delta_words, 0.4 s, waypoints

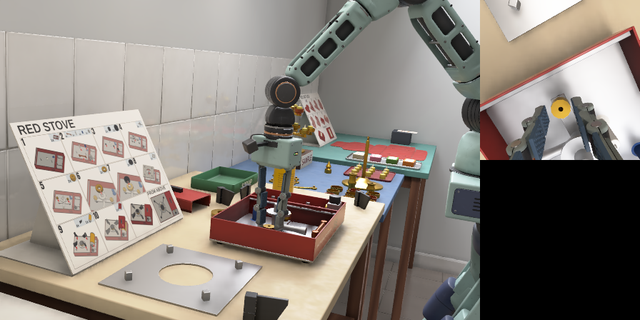R 96 344 1115, 0 100 -1, -83 0 56, 34. Base. Camera 1236, 2 19 98, 100 -8 0

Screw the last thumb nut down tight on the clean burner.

R up 1 away 1 ccw 54 B500500500
